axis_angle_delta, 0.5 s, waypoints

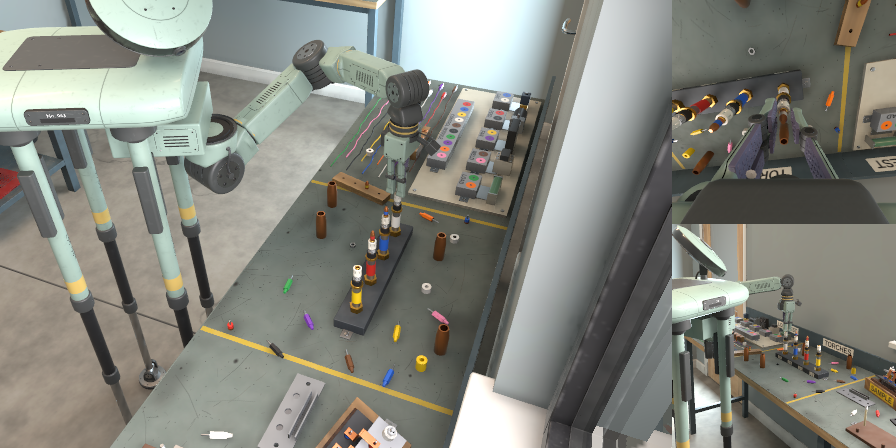R 662 -110 1024, 0 0 -100, 57 82 0, 18. Base. Camera 444 -1230 1854, 5 76 -64, 100 -6 0

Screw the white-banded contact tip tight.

position: -0.1 0.0 0.0; rotation: 0.00 0.00 1.00 68.1
